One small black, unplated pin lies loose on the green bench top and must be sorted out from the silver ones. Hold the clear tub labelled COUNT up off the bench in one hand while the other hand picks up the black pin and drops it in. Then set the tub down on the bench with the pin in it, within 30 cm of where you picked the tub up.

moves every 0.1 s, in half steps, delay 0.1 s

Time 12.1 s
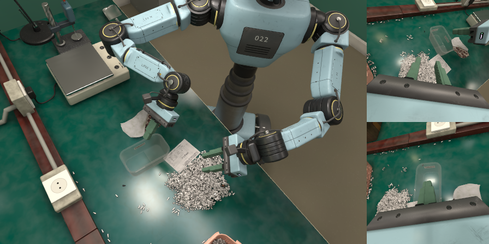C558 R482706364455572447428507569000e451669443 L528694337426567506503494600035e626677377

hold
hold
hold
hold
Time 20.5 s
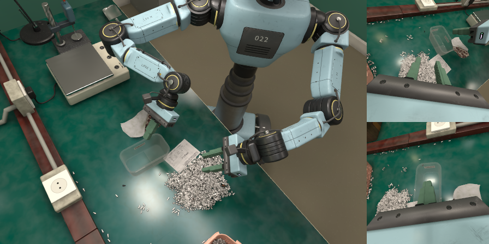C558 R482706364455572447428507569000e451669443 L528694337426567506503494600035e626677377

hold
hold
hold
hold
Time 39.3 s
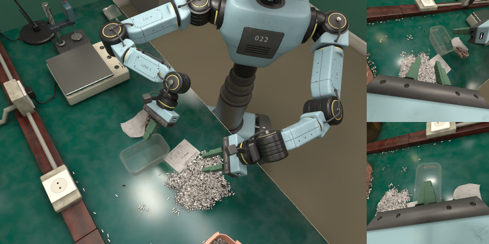C558 R482706364455572447428507569000e451669443 L528694337426567506503494600035e626677377

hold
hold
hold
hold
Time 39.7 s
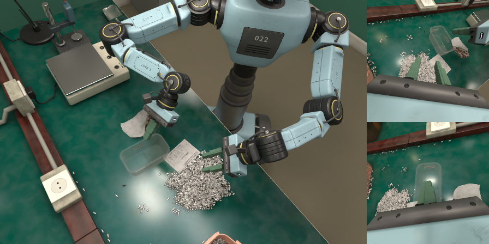C558 R482706364455572447428507569000e451669443 L528694337426567506503494600035e626677377

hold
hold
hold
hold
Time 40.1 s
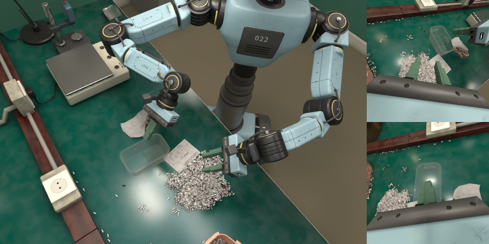C558 R482706364455572447428507569000e451669443 L528694337426567506503494600035e626677377

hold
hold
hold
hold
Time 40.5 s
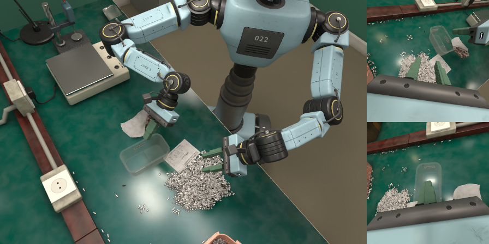C558 R482706364455572447428507569000e451669443 L528694337426567506503494600035e626677377

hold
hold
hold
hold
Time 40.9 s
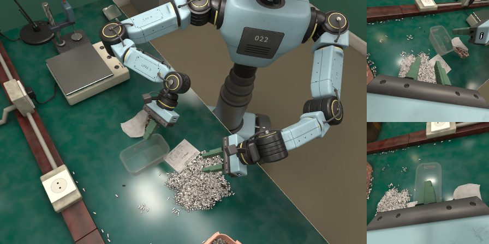C558 R482706364455572447428507569000e451669443 L528694337426567506503494600035e626677377

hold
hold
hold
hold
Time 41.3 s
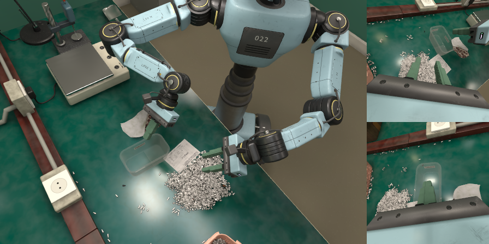C558 R482706364455572447428507569000e451669443 L528694337426567506503494600035e626677377

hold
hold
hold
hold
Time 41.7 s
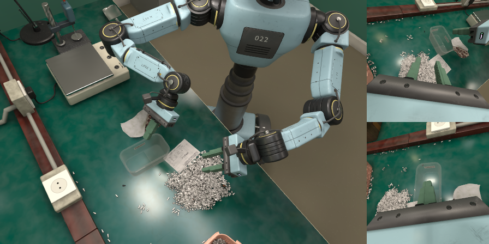C558 R482706364455572447428507569000e451669443 L528694337426567506503494600035e626677377

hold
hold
R489496493501494502513 L490504506500494500500
R476492486501488502527 L476510514500488500500
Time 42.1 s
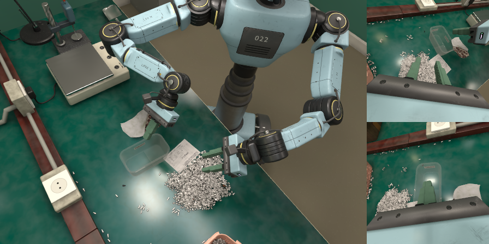C558 R482706364455572446428507569000e451669443 L528694337426567506502494600035e626677377

R456488477499480503500 L460518523500478500500
R442486469500472504521 L447522528500470500500
R433484465500468504500 L438526533500466500500
R431482464500466504500 L437528534500466500500
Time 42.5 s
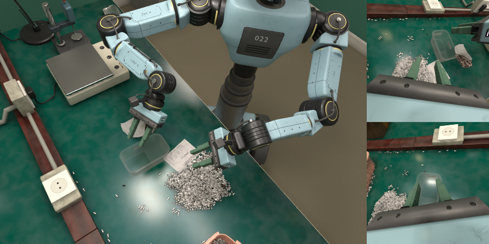C558 R470703357465571439415504553040e447665453 L517698343427568490481494598035e623681379

R433480465499468505500 L436532537500464500500
R439480466499470505500 L438534536501464502500
R453486474500476504500 L440538537499466503500
R468490484499484503500 L446540531498468501500
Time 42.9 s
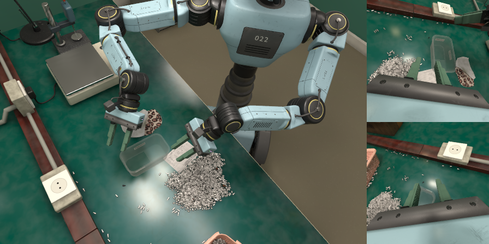C558 R457699350476570432406501534040e446663458 L503706351431567472457494590035e612684384

R484496493 L459536524500474500500
L472528516500482500500e471498514
R502500499501500502500 L489516509e488492503
R502500499 L497504502500498500500
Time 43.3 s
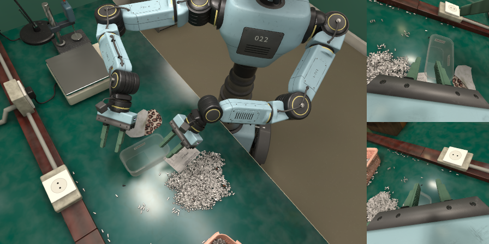C558 R455698349478569431405500531040e446662458 L497712355436567462445494583035e605685388

hold
hold
hold
hold
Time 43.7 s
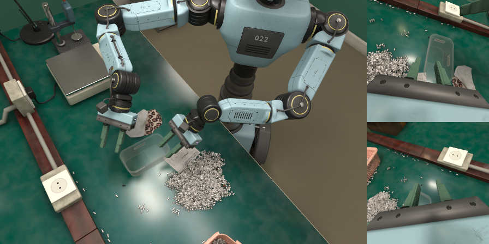C558 R455698349477569432405500531040e446662458 L497712355436567462445494583035e605685388

hold
hold
hold
hold
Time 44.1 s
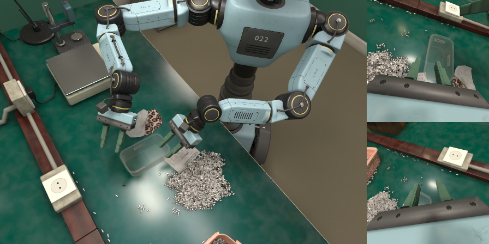C558 R455699349477569432405500531040e446662458 L497712355436567462445494583035e605685388

hold
hold
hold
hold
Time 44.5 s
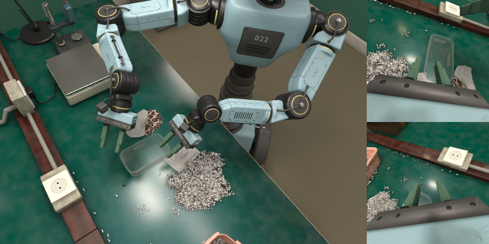C558 R455699349477569432405500531040e446662458 L497712355436567462445494583035e605685388

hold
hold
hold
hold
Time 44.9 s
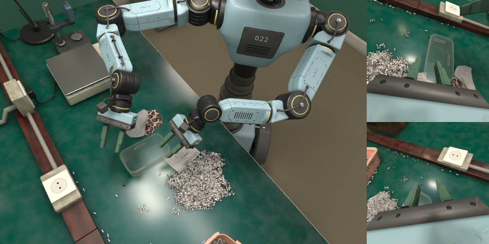C558 R455699349477569432405500531040e446662458 L497712355436567462445494583035e605685388

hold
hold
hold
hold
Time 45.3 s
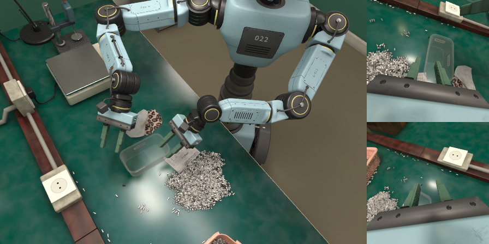C558 R455698349477569432405500531040e446662458 L497712355436567462445494583035e605685388

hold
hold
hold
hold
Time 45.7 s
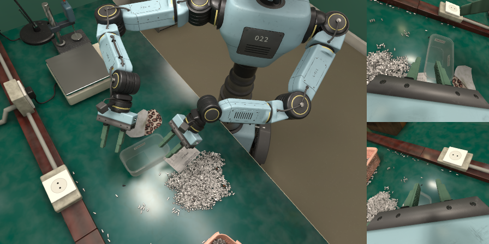C558 R455698349477569432405500531040e446662458 L497712355436567462445494583035e605685388

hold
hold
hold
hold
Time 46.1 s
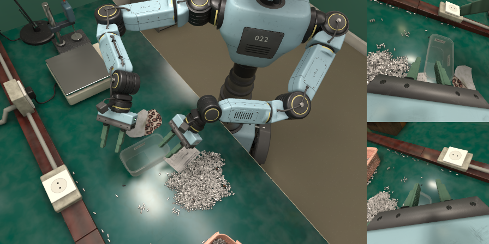C558 R455698349477569432405500531040e446662458 L497712355436567462445494583035e605685388

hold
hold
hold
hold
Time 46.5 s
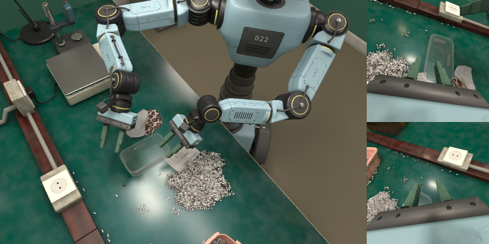C558 R455699349477569432405500531040e446662458 L497712355436567462445494583035e605685388

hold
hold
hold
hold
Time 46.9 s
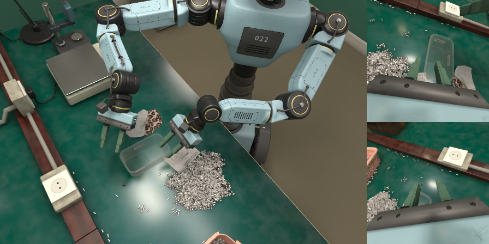C558 R455698349477569432405500531040e446662458 L497712355436567462445494583035e605685388

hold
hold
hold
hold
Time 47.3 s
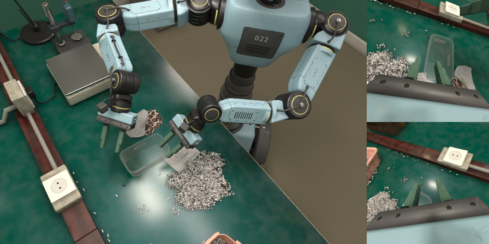C558 R455699349477569432405500531040e446662458 L497712355436567462445494583035e605685388

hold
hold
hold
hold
